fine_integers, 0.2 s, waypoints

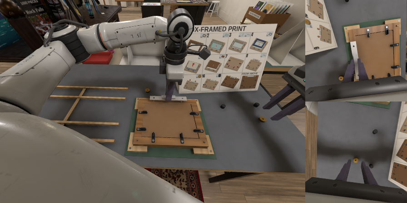R 566 -276 61, 0 0 -100, 91 41 0, 40. L 461 115 70, -1 0 -100, -91 -41 1, 13. Base. Camera 139 34 422, 58 28 -77, 44 -90 0
56615,-27586,6143,17119,26315,14,4035,46085,11480,7012,26303,-17063,-53,1283,0,0,0

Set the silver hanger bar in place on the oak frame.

56605,-27584,6155,17118,26313,12,4035,46105,11487,6889,26303,-17076,-49,699,-2,2,2
